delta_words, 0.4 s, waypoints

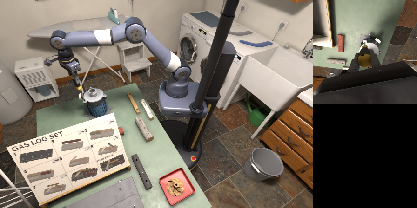R -416 599 711, 0 100 -1, -79 1 61, 31. Base. Camera 1724, 3 74 68, 100 -5 0

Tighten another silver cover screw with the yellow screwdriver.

R right 2 up 8 near 1 ccw 29 close 9 B500500500
